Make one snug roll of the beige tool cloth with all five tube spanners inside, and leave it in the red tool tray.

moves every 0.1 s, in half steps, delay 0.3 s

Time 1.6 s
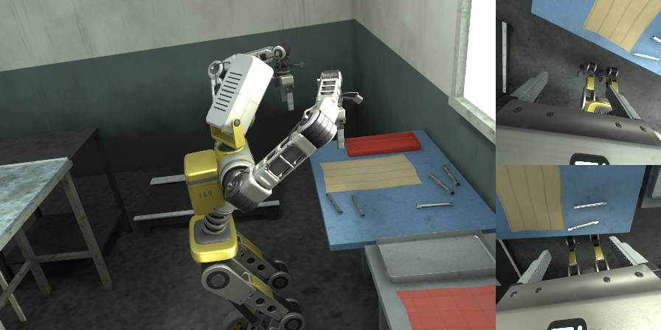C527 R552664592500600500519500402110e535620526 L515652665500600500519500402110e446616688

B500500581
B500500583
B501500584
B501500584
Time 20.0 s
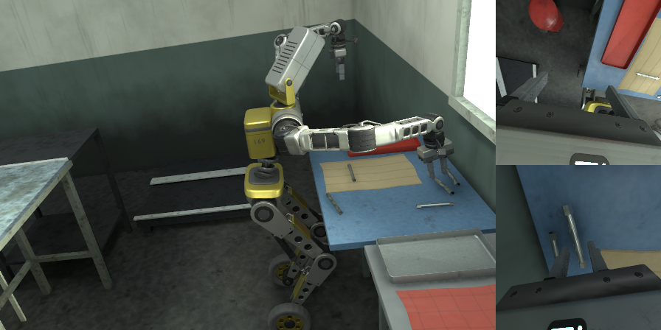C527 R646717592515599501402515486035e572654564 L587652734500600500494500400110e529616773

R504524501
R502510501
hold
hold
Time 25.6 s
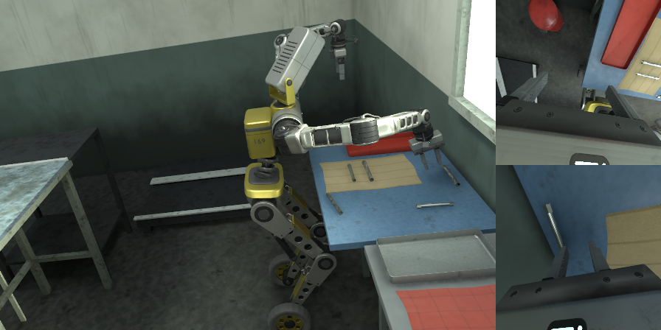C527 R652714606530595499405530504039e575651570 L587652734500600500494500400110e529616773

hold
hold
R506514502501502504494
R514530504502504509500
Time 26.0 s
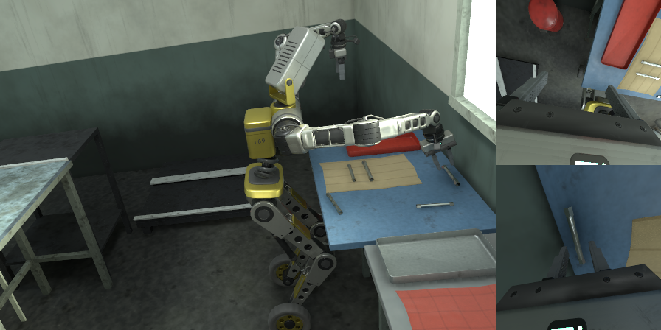C527 R658714604534594499406534504039e576652571 L587652734500600500494500400110e529616773

R521546506500504515500
R523550506500504516500
R517540505501502511500
R510524501501500504500
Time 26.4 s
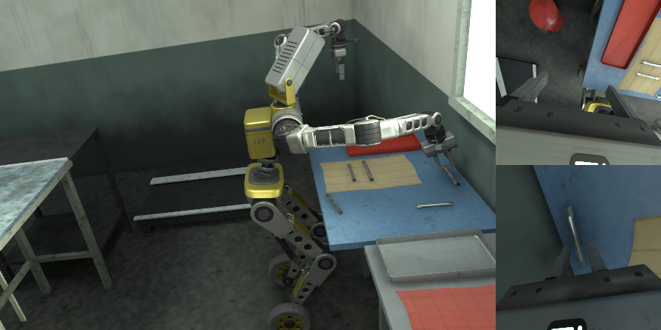C527 R660720605528596498404528506033e580656576 L587652734500600500494500400110e529616773

R504510499499500502500
hold
hold
hold
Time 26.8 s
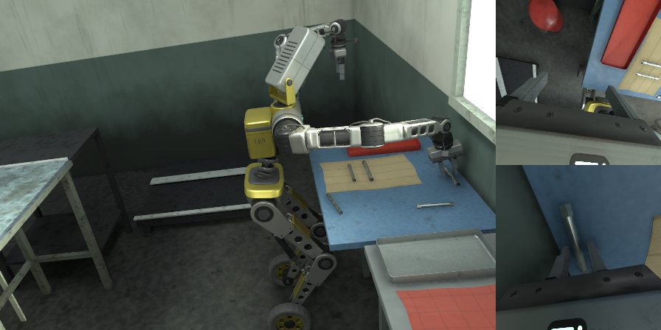C527 R663725606522598499403522507033e583661583 L587652734500600500494500400110e529616773

R502504499501500498467
hold
R501504498
hold
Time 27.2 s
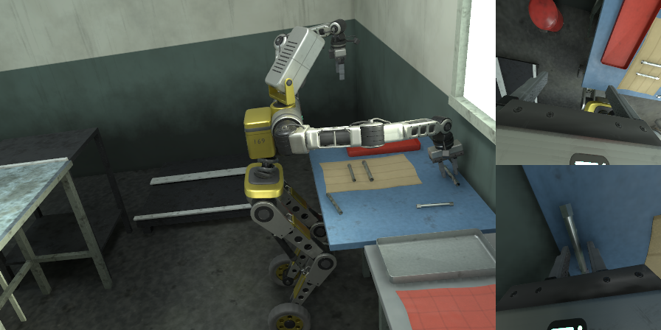C527 R663725606521598499403521507028e584661583 L587652734500600500494500400110e529616773

hold
hold
R494492498499500498500
R485478500500500494500
R467458506501500490500
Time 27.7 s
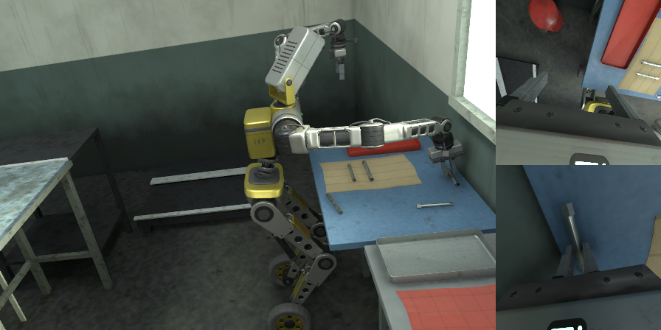C527 R663725606522597499403522507017e583661583 L587652734500600500494500400110e529616773

R445452514500500492500
R416462528500500500500e463452451
R395476539502500509500e465458460
R381486545502500515500
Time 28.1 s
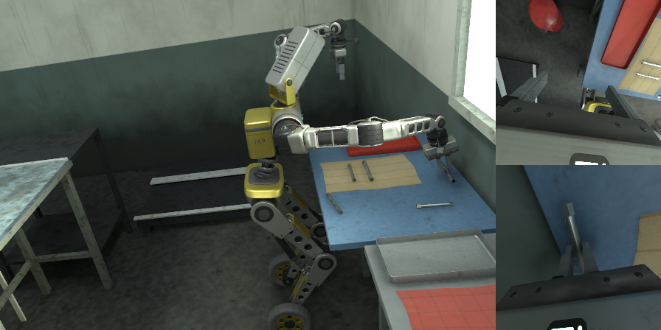C527 R654717608528596498404528506017e578654573 L587652734500600500494500400110e529616773

R376490546501500519500
R374492548499500518500
R374492548499500518500
R373492550501498519500e487478495
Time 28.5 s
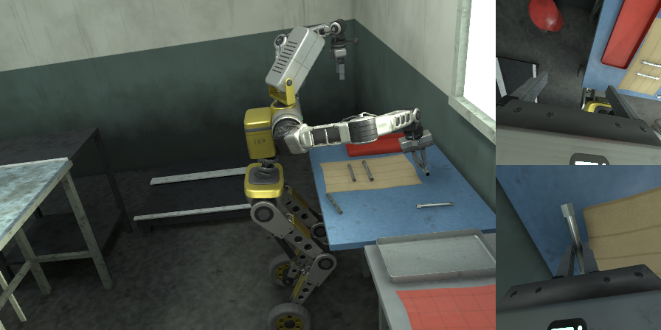C527 R632714616520598499402520506017e571647566 L587652734500600500494500400110e529616773

R374492548501498519500e490478499
R378496547502500517500e495480505
R387504545500500515500
R410520534499500510500
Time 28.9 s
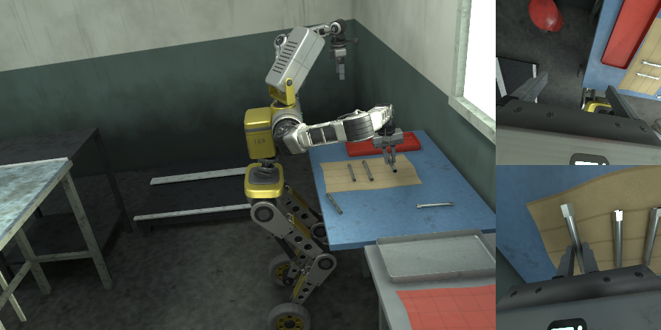C527 R605713626508600500400508506017e568642564 L587652734500600500494500400110e529616773

R436536525500500506500
R465546514
R486548507
R495536503
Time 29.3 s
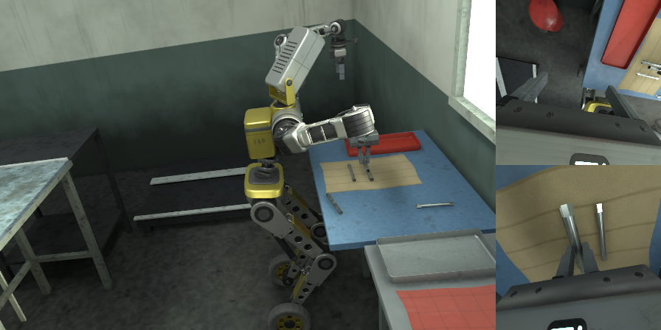C527 R585717634501600500400501506017e570641566 L587652734500600500494500400110e529616773

R499520502
R502508501
hold
hold
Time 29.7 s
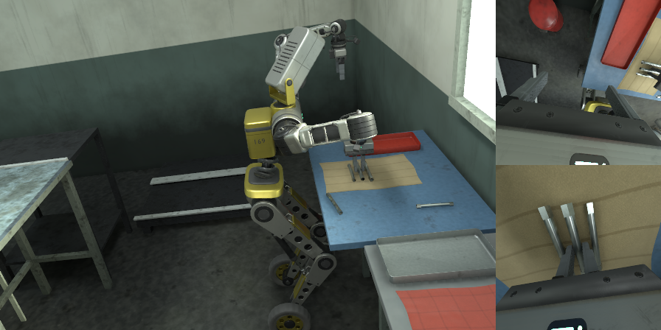C527 R583725635500600500400500506017e572645568 L587652734500600500494500400110e529616773

hold
R500500500500500500510
R500500500500500500505
hold
hold
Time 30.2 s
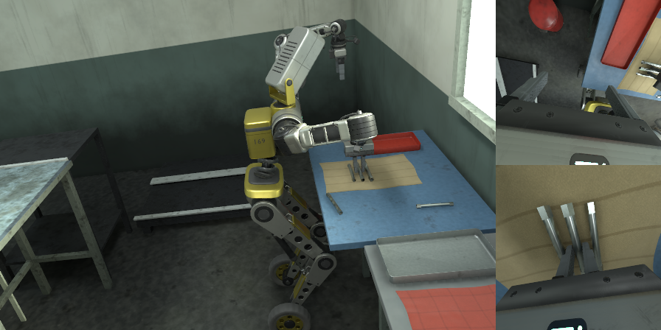C527 R583725635500600500400500506026e572645568 L587652734500600500494500400110e529616773

R501494498
R501486498
R499480496
R500480492
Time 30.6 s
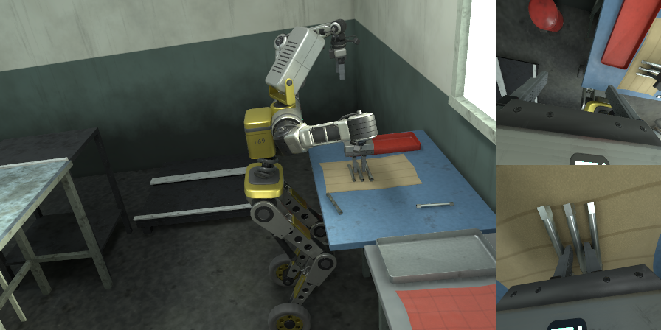C527 R584724635500600500400500506022e572645568 L587652734500600500494500400110e529616773

R503486490
R502494494
hold
hold
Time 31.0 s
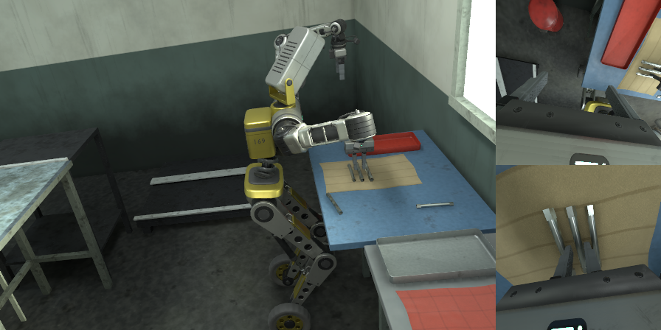C527 R584721633500600500400500506022e570644566 L587652734500600500494500400110e529616773

R500500500500500500540
R500500500500500500540
R500500500500500500540
R500500500500500500539
hold
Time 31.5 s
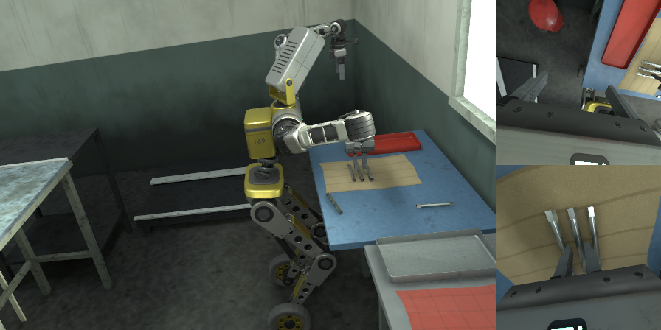C527 R584720633500600500400500506042e570644565 L587652734500600500494500400110e529616773

hold
R500502500
R500506500
R500514500
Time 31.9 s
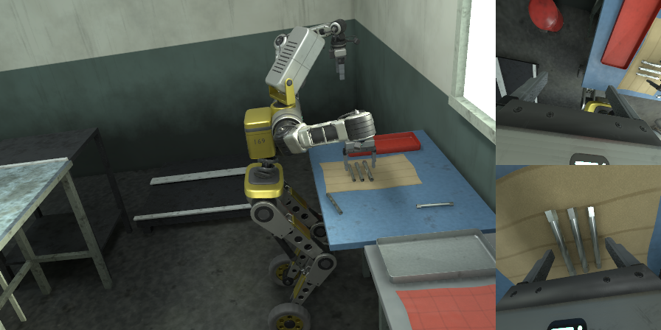C527 R584720633500600500400500506096e570644565 L587652734500600500494500400110e529616773

R500520500
R500522500
R500516500e505502505
R499510502e503498505
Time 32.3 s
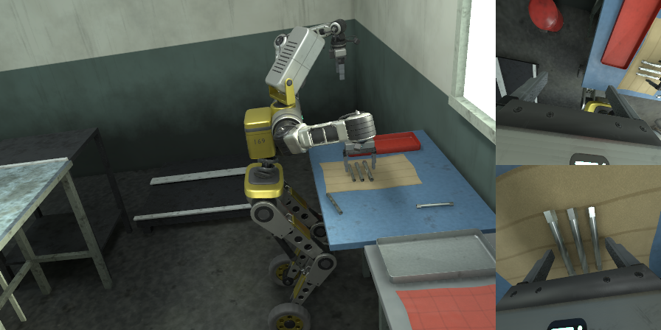C527 R584724633500600500400500506096e571645566 L587652734500600500494500400110e529616773

hold
hold
hold
hold
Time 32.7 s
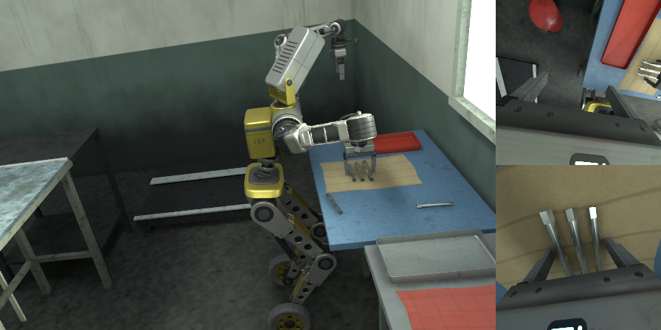C527 R584726633500600500400500506096e571646567 L587652734500600500494500400110e529616773

R500500500500500500460
R501500498500500500460
R501500498500500500466
R500500500
hold
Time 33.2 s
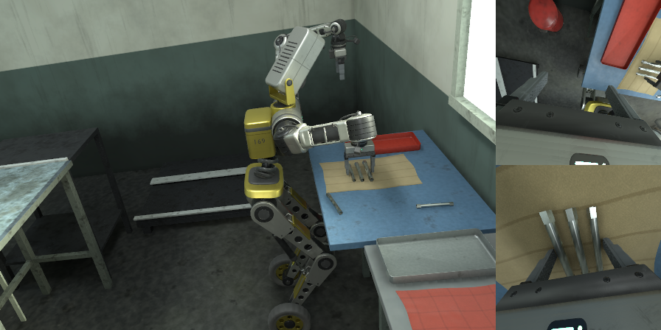C527 R584725633500600500400500506054e571645566 L587652734500600500494500400110e529616773

hold
hold
R500500500500500500509
hold
hold
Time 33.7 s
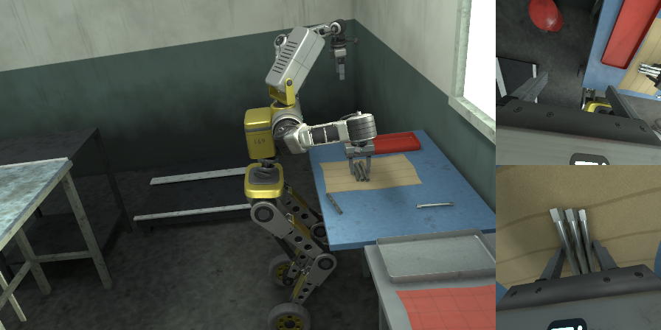C527 R584725633500600500400500506054e571645566 L587652734500600500494500400110e529616773

hold
R500494500
R500484500
R501470496500498500500
R507458489500494500500
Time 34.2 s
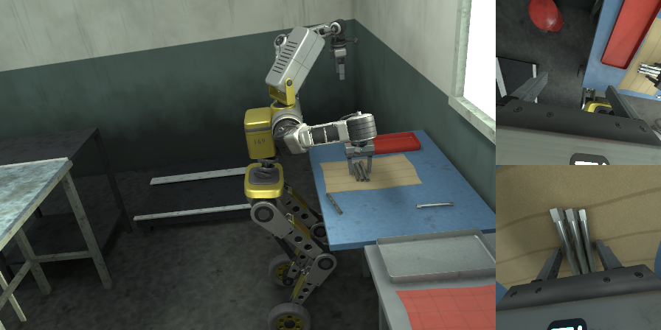C527 R584725633500600500400500506063e571645566 L587652734500600500494500400110e529616773

R520458470500482500500
R537468444500466500500
R554480419500452500500
R563492401500440500500e453522449
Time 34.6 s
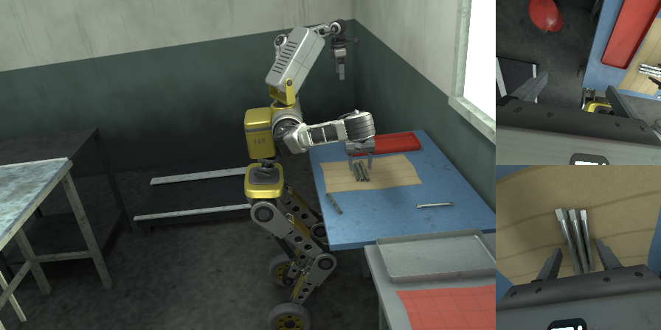C527 R585718631500600500400500502063e567643563 L587652734500600500494500400110e529616773

R570500390500434500500e456522455
R573500389498432499500
R571500388498432499500
R573498389498432499500
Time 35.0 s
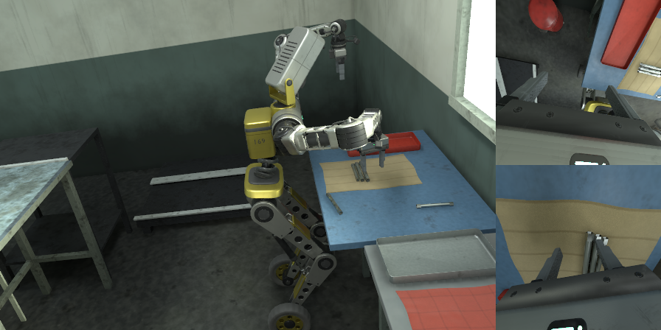C527 R597715613500600501406500465063e557647552 L587652734500600500494500400110e529616773

R573498389498432499500
R572500391498432499500
R571500393499434498500
R568498398499436498500e523504514
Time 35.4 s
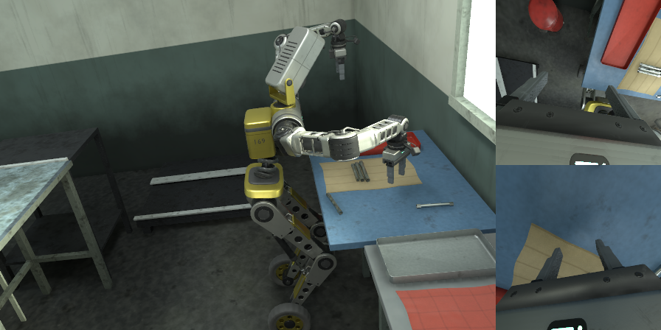C527 R612714589500600501434500425063e553652547 L587652734500600500494500400110e529616773

R557498416498446499500
R542498441498462499500
R525500467498478499500
R512500487499490498500
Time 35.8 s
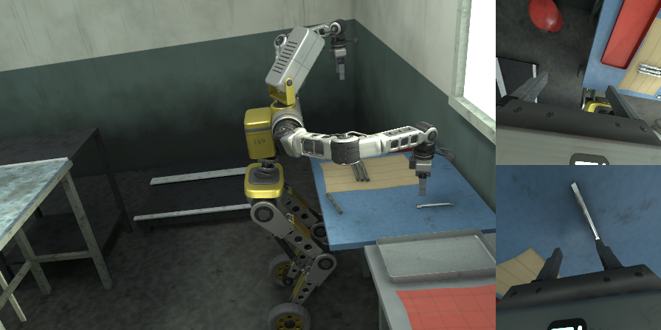C527 R628714564500600500480500402063e557654550 L587652734500600500494500400110e529616773

hold
hold
R501500502500500500500
hold
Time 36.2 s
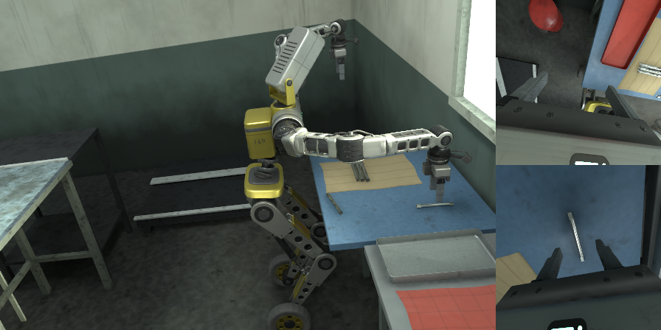C527 R631714559500600500490500401063e559655551 L587652734500600500494500400110e529616773

hold
hold
R500514500500500500469
R499532502
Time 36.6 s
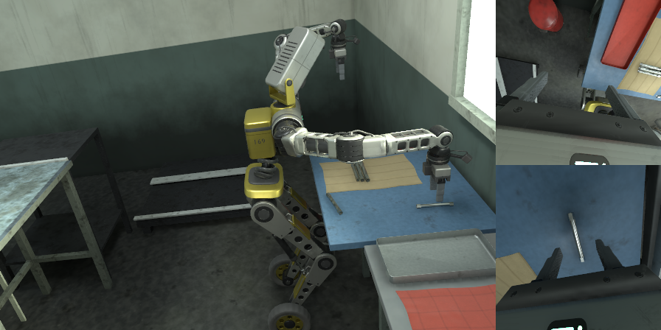C527 R631714559500600500490500401063e559655551 L587652734500600500494500400110e529616773

R498546501
R498550501
R500540500
R502526501
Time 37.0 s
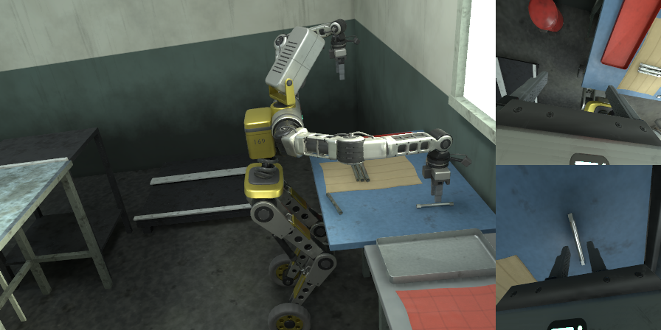C527 R631721560500600500490500401032e560657551 L587652734500600500494500400110e529616773

hold
R500502500
hold
hold
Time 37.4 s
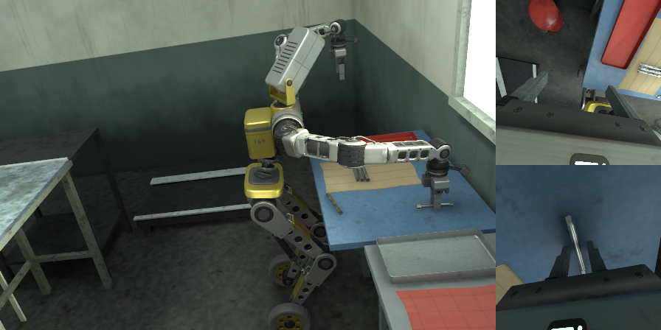C527 R631726560500600500490500401032e560659551 L587652734500600500494500400110e529616773

R500500500500500500467
hold
hold
hold
hold
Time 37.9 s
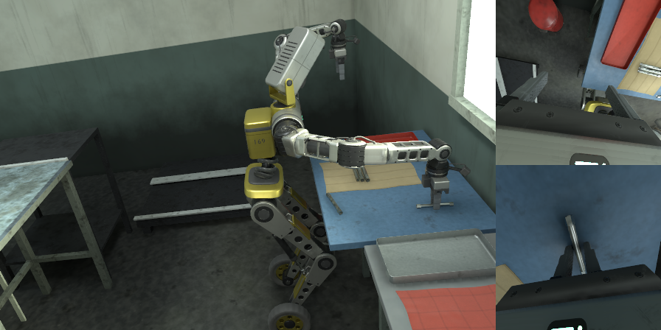C527 R631726560500600500490500401014e560659551 L587652734500600500494500400110e529616773

hold
R500488500
R497472503
R492458514500508500500
R482452530500520500500
R466458557500538500500
R452470580500552500500e480472491
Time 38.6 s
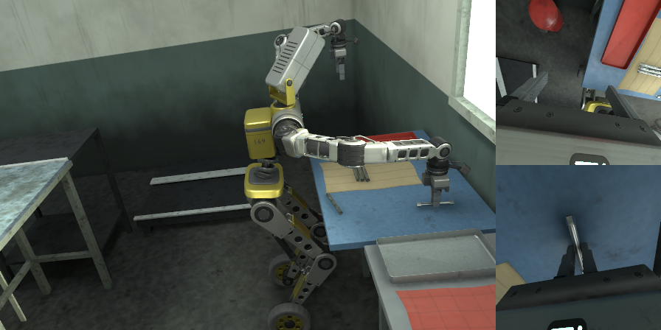C527 R630721561500600500488500401014e559657550 L587652734500600500494500400110e529616773

R442482594501562502500
R438488602501566502500
R438490604502568501500
R437488606502570501500
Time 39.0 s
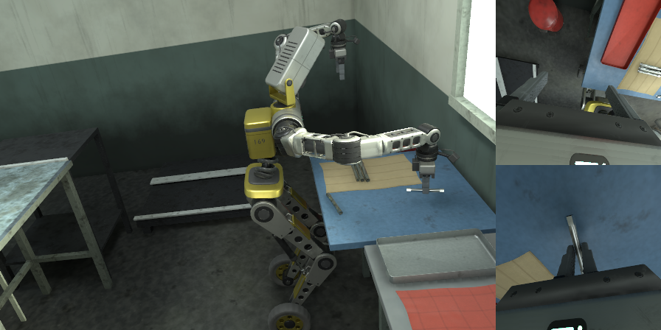C527 R623714574501600499459500409014e555652548 L587652734500600500494500400110e529616773

R437488606502570501500
R439488608500568500500e523472524
R439488608500568500500e528462534
R438488604502568501500
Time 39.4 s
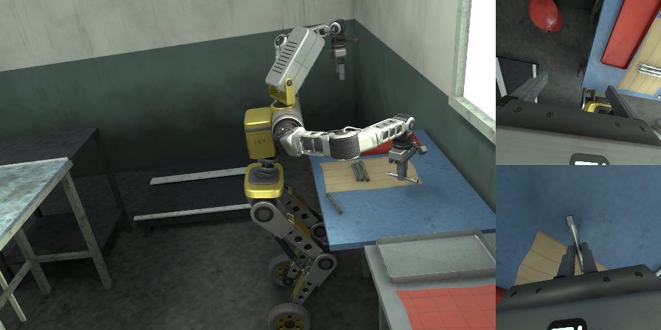C527 R609712596500600500420500440014e555649550 L587652734500600500494500400110e529616773

R441494598502560501500
R448504590502550501500
R459522570501532502500
R471538548501516502500
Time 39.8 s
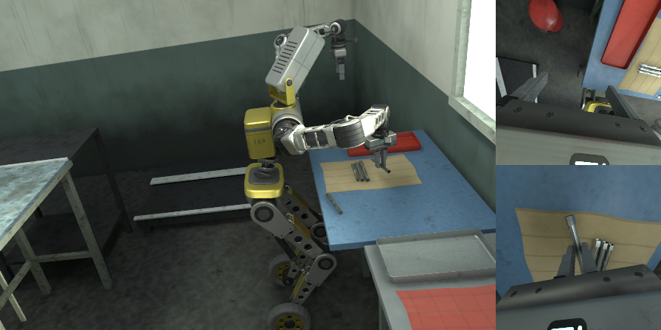C527 R594709621501600499401501490014e562642558 L587652734500600500494500400110e529616773

R485546525e523508523
R496546509
R499532502
R500518500
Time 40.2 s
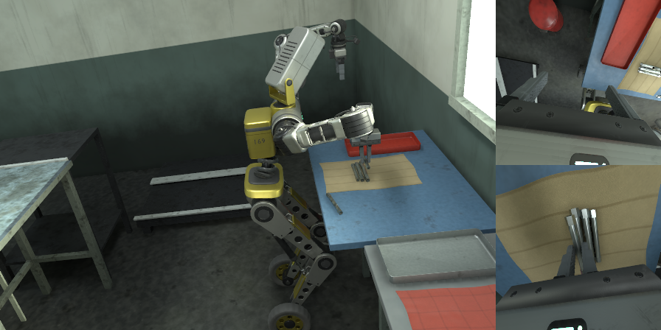C527 R588716633500600500400500505014e569641566 L587652734500600500494500400110e529616773

R502508501
R500502500
hold
hold
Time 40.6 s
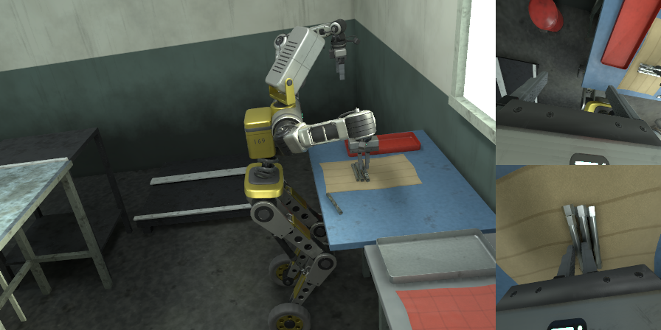C527 R588721633500600500400500505014e571643567 L587652734500600500494500400110e529616773

R500500500500502500520
hold
hold
hold
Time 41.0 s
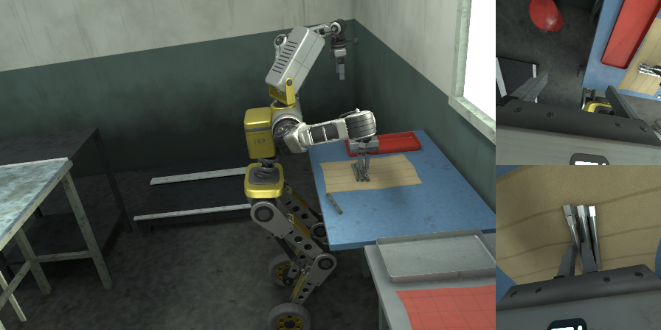C527 R588721633500600500400500506025e571643567 L587652734500600500494500400110e529616773

R500498500
R500490500
R501480498
R498466493500498500500
R496456484500494500500
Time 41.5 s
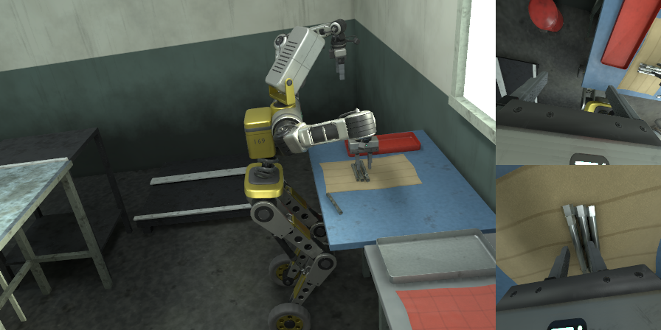C527 R588721633500600500400500506034e570643567 L587652734500600500494500400110e529616773

R486464457500486500500
R479480428500476500500
R472496402500468500500e416522416
R467504388500464500500e397536411
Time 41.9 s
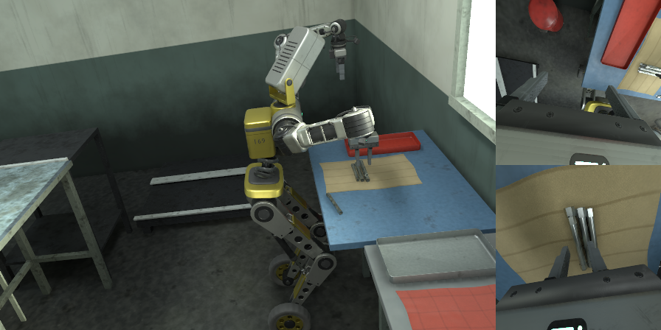C527 R586713628500600500400500501034e565641561 L587652734500600500494500400110e529616773

R464508385500464500500e388550421
R468510394498466499500
R476508419498474499500
R483506446498484501500
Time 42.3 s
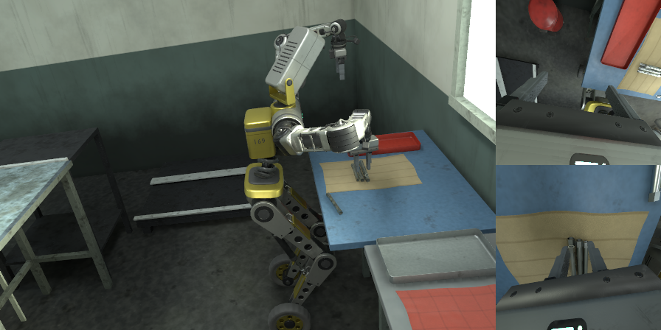C527 R580713606500600501403500476034e544648543 L587652734500600500494500400110e529616773

R493502473498492501500
R498500491
hold
hold
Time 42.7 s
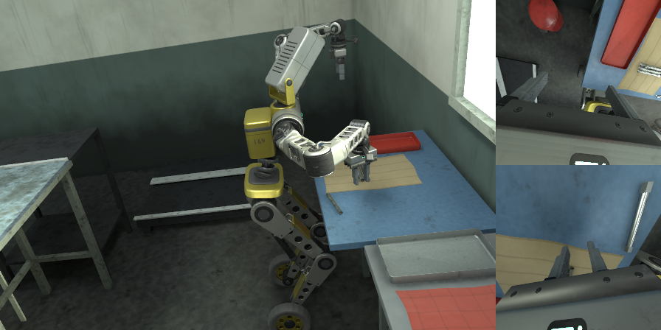C527 R576714593500600500407500463034e530656537 L587652734500600500494500400110e529616773

B498500495
B493500481
B486500463
L499498498 B480501449
R496500499 B478501444
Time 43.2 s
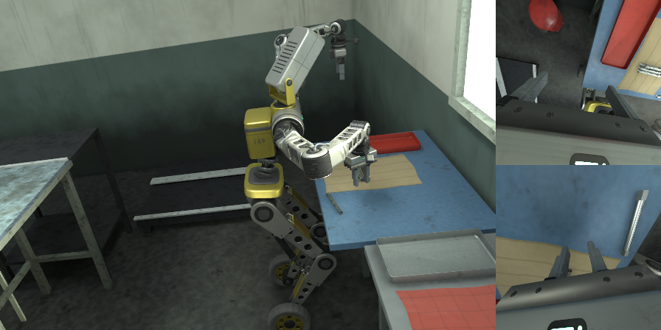C527 R573714592500600500406500465034e526656537 L588652732500600500492500400110e530616773

R498500499 L500500500 B481501449
B486501463
B493500482
hold
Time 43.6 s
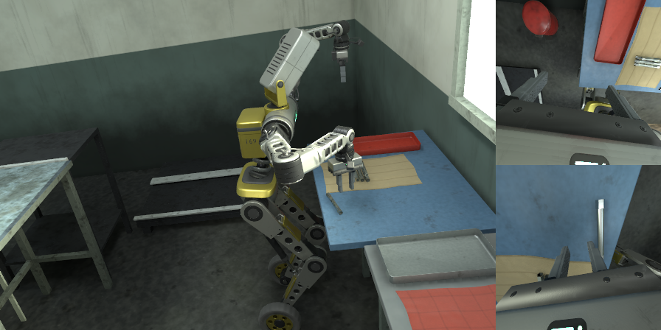C527 R554714584500600500402500478034e497656536 L588652721500600500478500402110e539616768

R504500501 L501500502
L499500502
hold
hold
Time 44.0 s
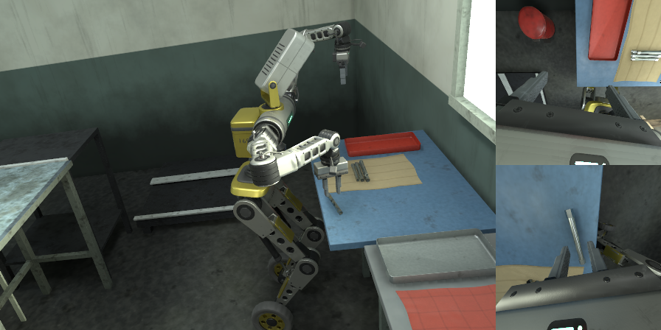C527 R547714582500600500401500483034e492656536 L588652717500600500473500404110e540616768

hold
hold
R498514499
R498530499
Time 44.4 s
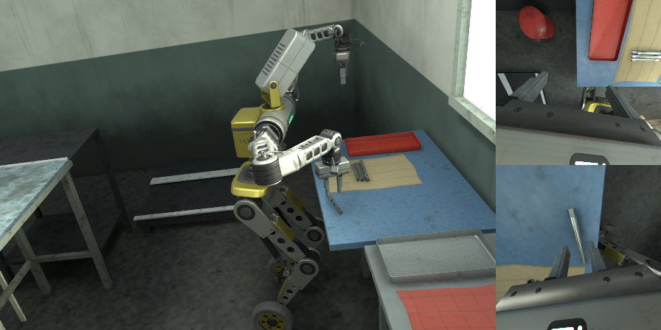C527 R548714582500600500402500483034e492656536 L588652717500600500474500404110e540616768

R498546499
R498552499
R498540499
R500524500
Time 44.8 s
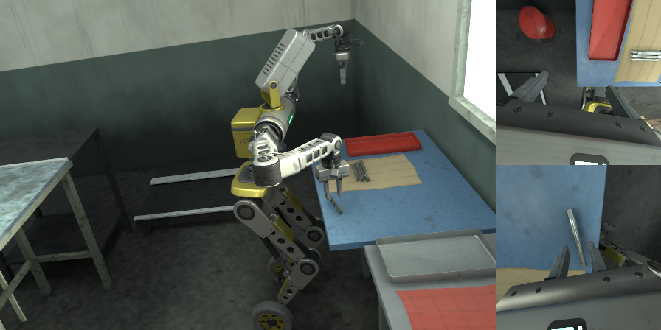C527 R548721582500600500402500483034e492658536 L588652717500600500474500404110e540616768

hold
R500502500
hold
hold
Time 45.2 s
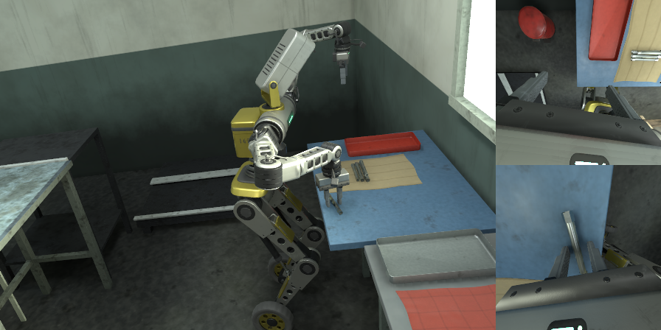C527 R547726582500600500402500483034e493659536 L588652717500600500474500404110e540616768

R500500500500500500466
hold
hold
hold
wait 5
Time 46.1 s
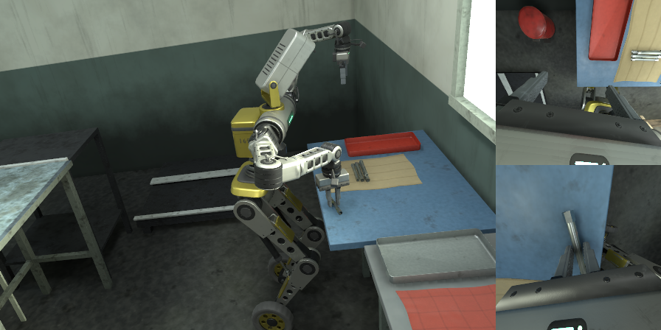C527 R547726582500600500401500483016e493659536 L588652717500600500474500404110e540616768

hold
R500488500
R501472502
R509456515500502500500
R521450532500506500500
R538458560500508500500e580446519
